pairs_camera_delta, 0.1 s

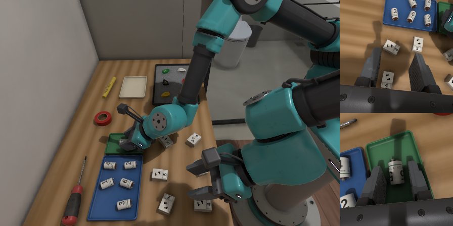R -143 93 638, -73 39 56, 14 -72 68, 38. L 57 150 409, -76 43 49, 2 -73 68, 46. Camera 552, -2 -69 -73

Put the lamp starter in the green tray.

R: position x=+0 y=+0 z=+0 | L: position x=+0 y=+0 z=+0
